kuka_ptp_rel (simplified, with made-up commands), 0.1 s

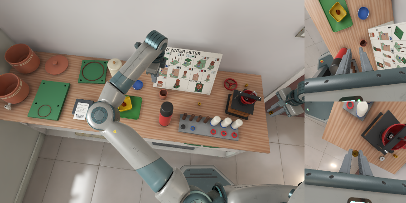R joints 95 55 -94 126 92 -88 -31, 484 -266 875, 0 0 -100, 98 21 0, 19. L joints 100 50 -83 91 97 -104 -68, 632 356 999, 0 0 -100, 94 -33 0, 25. Torso joints 606. Base. Camera 140 375 1827, 40 0 -92, -1 -100 0

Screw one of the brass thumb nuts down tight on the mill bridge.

R: PTP_REL {A1 0.61, A2 -0.68, A3 0.77, A4 -0.86, A5 1.00, A6 -0.93, A7 -10.39}
R: GRIP(0.4)
